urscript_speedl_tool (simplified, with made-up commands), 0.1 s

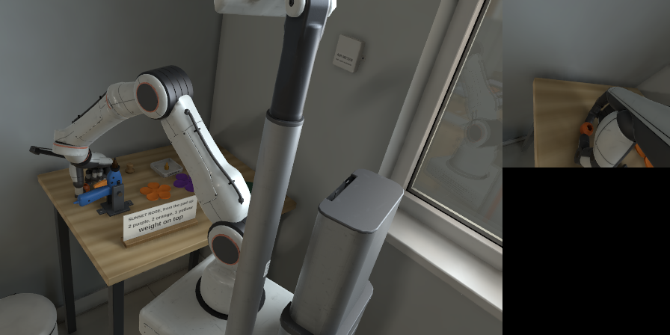R -419 862 1167, 0 100 0, 7 0 100, 12, tips 24 43 154, 25 87 156, 9 64 89, -14 62 79, -31 59 72. Base. Camera 859, 8 50 86, 99 -16 0

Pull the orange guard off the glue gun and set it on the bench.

speedl(in_tool([0.000, 0.000, 0.000, 0.00, 0.00, 0.00]), a=5)
rq_move(255)
set_thumb([0.000, -0.011, 0.000])
set_index([0.000, 0.000, 0.000])
set_middle([0.000, -0.002, 0.013])
set_ring([0.002, -0.015, 0.007])
set_little([0.000, 0.000, 0.000])
set_base([0.000, 0.000, 0.00])
